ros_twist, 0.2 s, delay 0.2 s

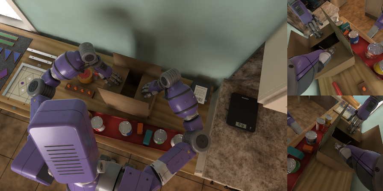R 489 -168 261, -3 -38 -93, 8 92 -38, 30, tips 55 104 75, 27 143 97, 5 154 101, -18 145 97. L 493 171 260, -2 38 -93, -6 92 38, 30, tips 56 -104 74, 27 -144 97, 4 -155 100, -17 -145 98. Base. Camera 134 -188 1219, 33 10 -94, 31 -95 1

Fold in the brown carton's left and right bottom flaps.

right_twist: {linear: {x: 0.000, y: 0.010, z: -0.024}, angular: {x: -0.29, y: 0.01, z: 0.03}}
right_gripper: {position: 0.030}
right_thumb: {thumb_x: 0.000, thumb_y: 0.000, thumb_z: 0.000}
right_index: {index_x: 0.000, index_y: 0.000, index_z: 0.000}
right_middle: {middle_x: 0.000, middle_y: 0.000, middle_z: 0.000}
right_ring: {ring_x: 0.000, ring_y: 0.000, ring_z: 0.000}
left_twist: {linear: {x: -0.001, y: 0.013, z: -0.027}, angular: {x: 0.32, y: 0.02, z: 0.01}}
left_gripper: {position: 0.030}
left_thumb: {thumb_x: 0.000, thumb_y: 0.000, thumb_z: 0.000}
left_index: {index_x: 0.000, index_y: 0.000, index_z: 0.000}
left_middle: {middle_x: 0.000, middle_y: 0.000, middle_z: 0.000}
left_ring: {ring_x: 0.000, ring_y: 0.000, ring_z: 0.000}
cmd_vel: {linear: {x: 0.000, y: 0.000}, angular: {z: 0.00}}
